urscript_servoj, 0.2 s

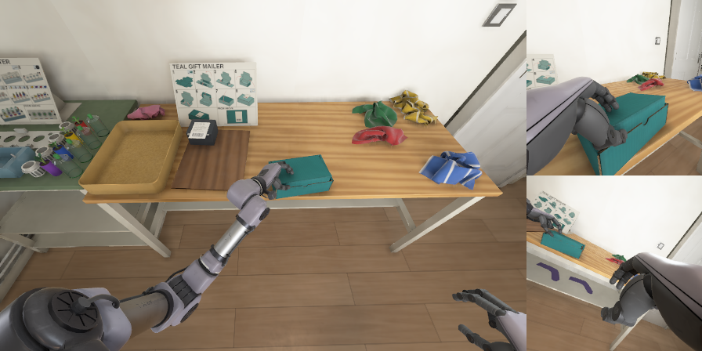R joints 13 33 119 65 -68 -11, 538 -252 989, 25 38 -89, 75 51 42, 45, tips 15 17 124, 23 77 125, 5 77 125, -11 40 66, -27 38 59. L joints 9 7 103 6 -42 39, 624 289 913, 59 -37 -72, -79 -48 -39, 43, tips 16 -20 124, 23 -76 125, 5 -82 126, -12 -41 59, -27 -39 54. Torso joints 582. Base. Head 42 52. Camera 216 50 1529, 46 41 -79, 67 -75 0
servoj([0.2273, 0.5766, 2.0814, 1.1270, -1.1829, -0.1863]) # right
rq_move(135) # right
set_thumb([0.015, 0.017, 0.124]) # right
set_index([0.023, 0.077, 0.125]) # right
set_middle([0.005, 0.077, 0.125]) # right
set_ring([-0.011, 0.040, 0.066]) # right
set_little([-0.027, 0.038, 0.059]) # right
servoj([0.1638, 0.1232, 1.7945, 0.1049, -0.7315, 0.6824]) # left
rq_move(140) # left
set_thumb([0.016, -0.020, 0.124]) # left
set_index([0.023, -0.076, 0.125]) # left
set_middle([0.005, -0.082, 0.126]) # left
set_ring([-0.012, -0.041, 0.059]) # left
set_little([-0.027, -0.039, 0.054]) # left
set_torso([0.582])
set_base([0.000, 0.000, 0.0000])
set_head([0.7295, 0.9071])

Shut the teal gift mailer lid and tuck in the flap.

servoj([0.2266, 0.5791, 2.0826, 1.1280, -1.1823, -0.1848]) # right
set_index([0.023, 0.078, 0.125]) # right
set_middle([0.005, 0.076, 0.125]) # right
set_ring([-0.012, 0.040, 0.065]) # right
servoj([0.1478, 0.1261, 1.7658, 0.1311, -0.6923, 0.7002]) # left
rq_move(147) # left
set_thumb([0.015, -0.021, 0.124]) # left
set_middle([0.005, -0.076, 0.125]) # left
set_ring([-0.012, -0.041, 0.061]) # left
set_little([-0.027, -0.039, 0.055]) # left
set_base([0.000, 0.000, -0.0003])
